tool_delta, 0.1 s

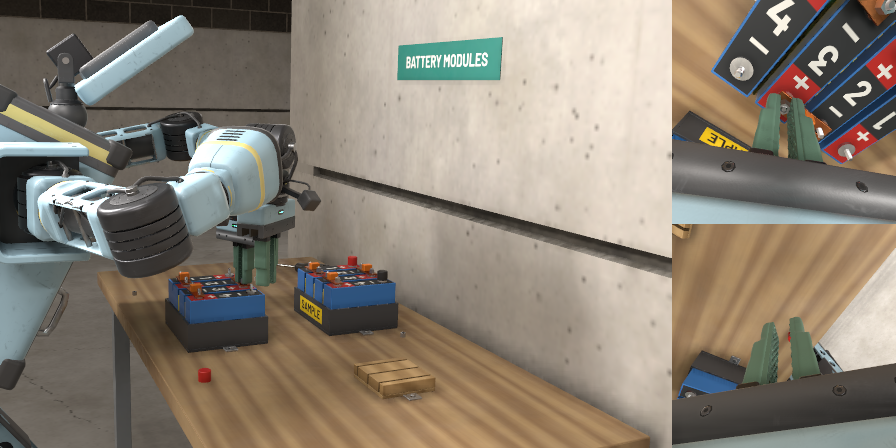R -103 297 1193, 0 100 0, -38 0 -92, 13. L -175 375 1501, 0 100 0, -80 -1 60, 9. Base. Camera 495, 0 17 98, 100 -3 0

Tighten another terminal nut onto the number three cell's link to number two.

L500500500500501559491 B500500500
